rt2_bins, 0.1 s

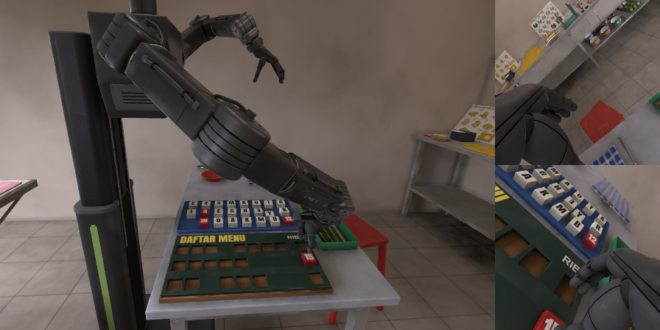R 480 -217 58, 0 -1 -100, 2 100 -1, 44, tips 12 12 104, 20 68 106, 5 68 105, -9 35 49, -18 33 45. L 429 201 470, 0 0 -100, -100 0 0, 81, tips 13 10 103, 18 -89 104, 3 -90 105, -11 -90 102, -24 -88 86. Base. Camera 241 -796 482, 11 94 -32, 99 -11 3

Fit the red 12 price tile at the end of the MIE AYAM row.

0 128 144 129 128 128 128 115 128 128 128 128 128 128 128 128 128 128 128 128 128 128 128 128 128 128 128 128 128 0 128 128 128 128 128 128 128 128 128 128 128 128 128 128 128 128 128 128
